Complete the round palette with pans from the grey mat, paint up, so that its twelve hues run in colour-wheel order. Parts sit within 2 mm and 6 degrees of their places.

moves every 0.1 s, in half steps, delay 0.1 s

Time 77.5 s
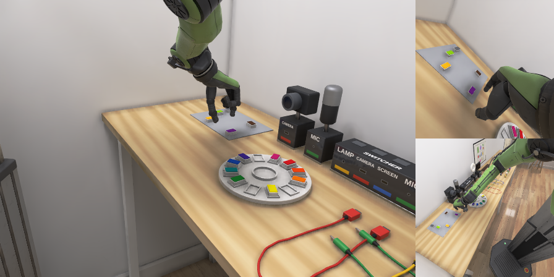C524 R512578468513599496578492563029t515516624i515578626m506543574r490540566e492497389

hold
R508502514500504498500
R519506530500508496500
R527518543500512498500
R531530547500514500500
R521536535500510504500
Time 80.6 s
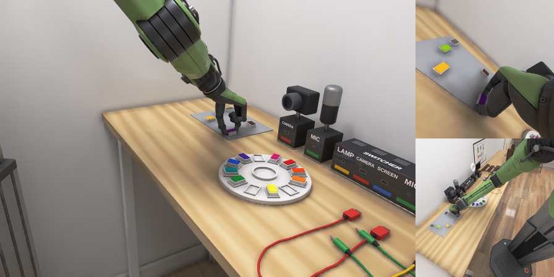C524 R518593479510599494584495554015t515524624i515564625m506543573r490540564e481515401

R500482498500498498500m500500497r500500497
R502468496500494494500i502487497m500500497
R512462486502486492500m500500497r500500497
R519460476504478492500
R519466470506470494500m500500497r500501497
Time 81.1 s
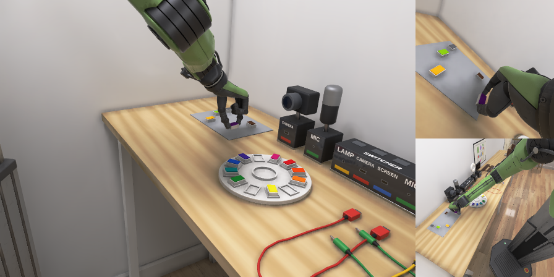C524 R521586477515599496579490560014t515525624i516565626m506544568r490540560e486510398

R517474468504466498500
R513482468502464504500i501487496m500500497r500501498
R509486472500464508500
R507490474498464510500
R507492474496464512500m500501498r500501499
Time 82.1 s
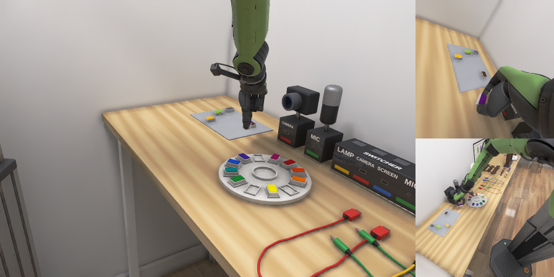C524 R528580460502600500525499597015t515525624i515564625m506545563r490542556e505475395

R522510421498464504500
R514514414502468502500
R506518418504474500500
R501524440504486494500
R497526468504496492500
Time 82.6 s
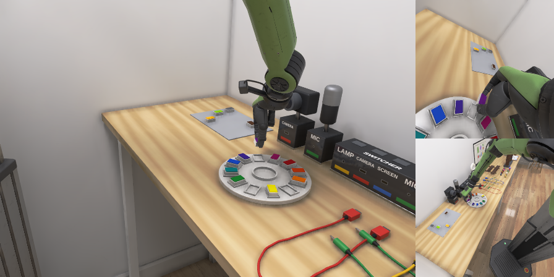C524 R533584439500600501497499600015t515525624i515564625m506545562r490542556e503477389

R496516488
hold
hold
R500508500500500494500
R498516500502500490500
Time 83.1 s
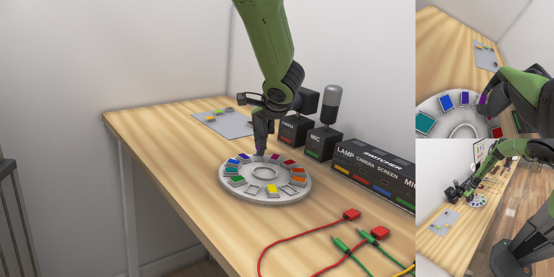C524 R533587436504600502496498600015t515525624i515564625m506545562r490542556e501481386

R496516500504500492500
R498512500504500494500
R500508500
R500506500502500498500
hold
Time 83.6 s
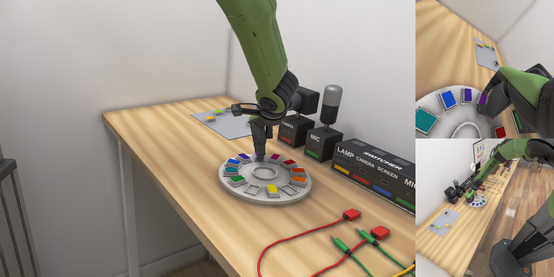C524 R533590436509599505496495600015t515525624i515564625m506545562r490542556e498485384

hold
hold
Rt500507498i501494498
Rt499500500i500499500
Rt500498500i500501500
Rt500497500i500502500
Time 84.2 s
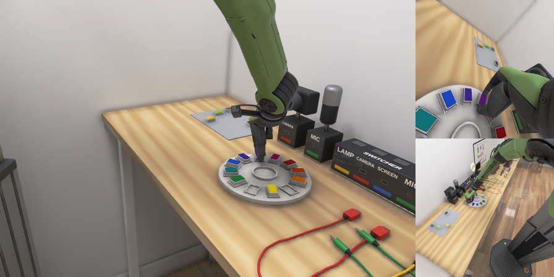C524 R533591436510599506496495600016t515524624i515566626m506545562r490542556e498486384

Rt500497500i500504500
R498500500t500495500i500508500m500499503r500499502
Rt500497500m500499506r500499505
Rt501500500r500498506
Ri500501500m500500506r500499506
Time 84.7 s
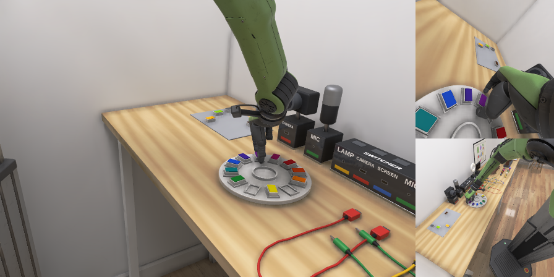C524 R533591436510599506496495600025t515519624i515574626m506543567r490541559e498486384

R500500500t500501500m500500506r500499505
hold
Rr500500502
Rm500500501
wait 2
R500498500
R500492500e500492500
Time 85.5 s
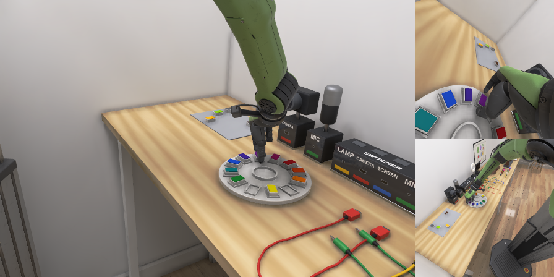C524 R533591436510599506496495600024t515520624i515574626m506543574r490540566e498486384

R500490500e500490500
R498492500e500492500
R498498500
hold
hold
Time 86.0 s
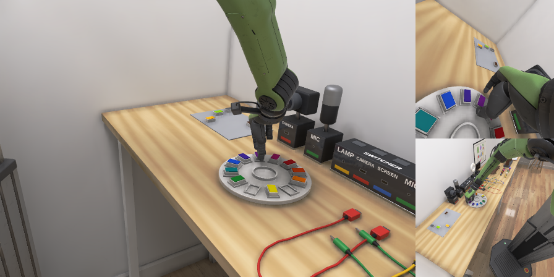C524 R532589436510599506496495600024t515520624i515574626m506543574r490540566e498484384

hold
R502486506498498504500t500496500i500504500
R502474516498498508500
R499470542500504510500i500503500
R494474568504512510500
R488478588506520508500
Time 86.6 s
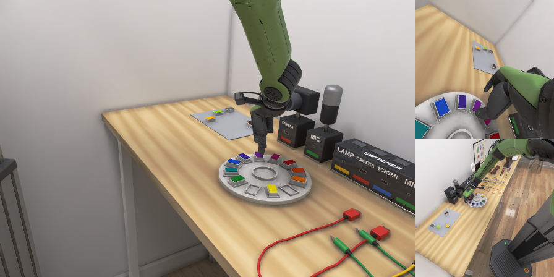C524 R532585440505600505497495600029t515516624i515578626m506543574r490540566e501480387

R482482598510526506500
R478486599512530502500
R476490595514534500500
R476492589514534500500
R476494583514534498500
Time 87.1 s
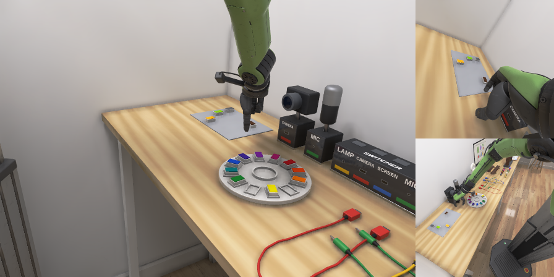C524 R527580466502599513523486596029t515516624i515578626m506543574r490540566e501483391

R476496581512534496500
R478500579510534496500
R482502582508536498500
R484504586504536498500
R484506590500536502500
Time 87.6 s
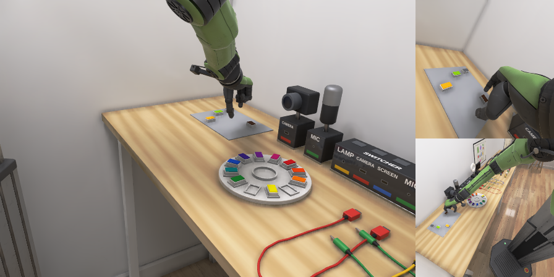C524 R521579489510597522552476582029t515516624i515578626m506543574r490540566e492501396

R482508592498536508500
R478510589496534512500
R476512583494530516500
R476516571492526518500
R477522553492522518500
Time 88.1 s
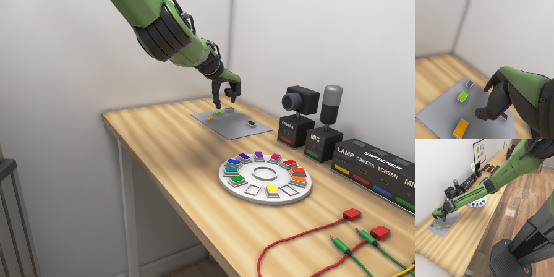C524 R515582513508599515578484561029t515516624i515578626m506543574r490540566e476519420

R483528532494514514500
R492528516498508508500
R498518504500504504500
hold
hold
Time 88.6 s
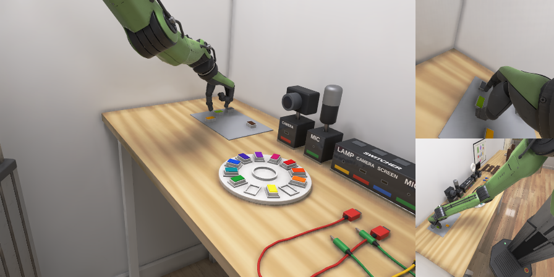C524 R510589521498599510586496551029t515516624i515578626m506543574r490540566e468520435

hold
hold
R500510500500500500500t500505500i500495500
R500520500500500502500t500506500
R500518502i500494500
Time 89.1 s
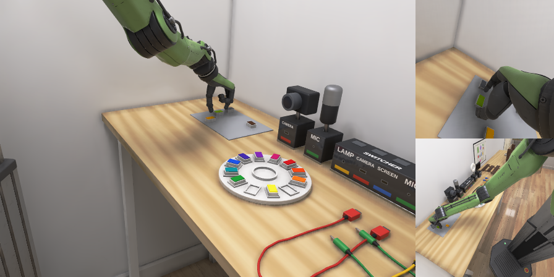C524 R511590521498599510586497551028t515517624i515577626m506543574r490540566e468520436

R500510502t500504500i500494500
R500504500t500504500i500494500
Ri500494500
Rt500504500i500494500
R500500500500500500500t500504500i500496500
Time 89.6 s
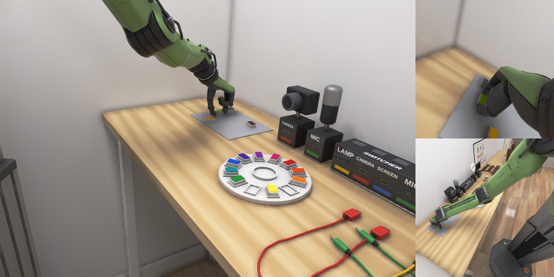C524 R511593521497599510586497551016t515524624i515567626m506543574r490540566e467520437

Rt500504499i500495498
Rt501509498i502490497m500500497r500500498
Rt501514496i502486495r500500497
Ri502487496m500500497r500500497
R500498500i502486496m500500497r500500497
R500484498500500498500t501514497m500500497r500500497
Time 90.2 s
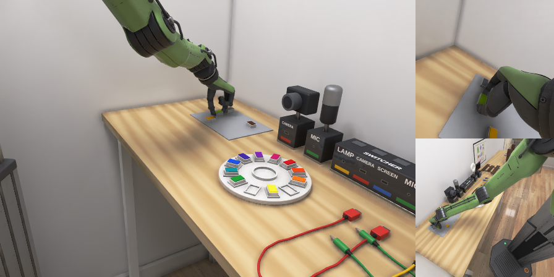C524 R511593521497599510586497551014t515525624i515565625m507543571r490540564e467520437

R502470494500498494500m500500497r500500497
R510462482504492490500
R515460464508486486500m500500497r500501497
R519464444510480482500
R520472430510474482500m500500497r500501498
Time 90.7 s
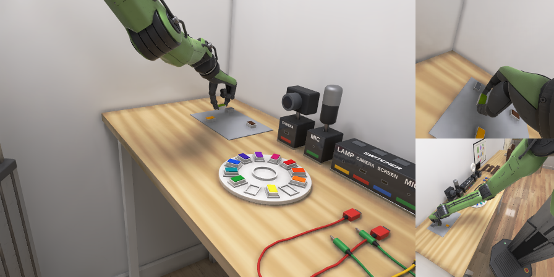C524 R513585517503599513582490556014t515525624i516565625m507544567r490540559e472520427

R516480422510470486500
R512484418508468490500m500501498r500501499
R508488416504466494500
R506492416500464500500
R508494414496464504500r500501499
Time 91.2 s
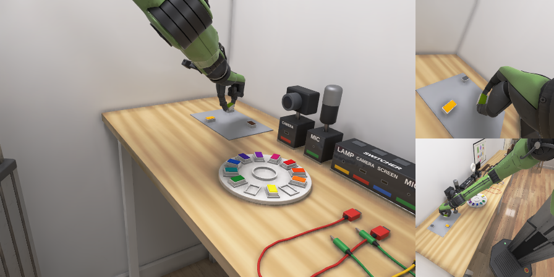C524 R518579496510597523561476575014t515525624i516565625m507544563r490542557e487507400

R512496416492466506500
R514496418488468508500
R516496422486470510500
R514498430486472510500
R510498438486476508500
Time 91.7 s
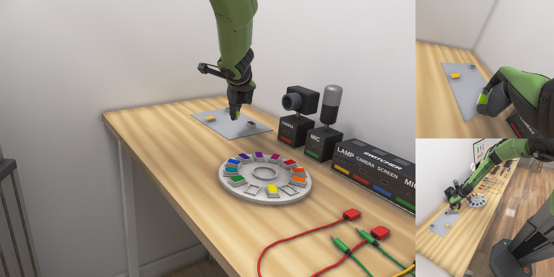C524 R521578473498599517535485592014t515525624i516565625m507544563r490543556e501484392

R503498452488482506500
R501498468492486504500
R498500484
hold
hold
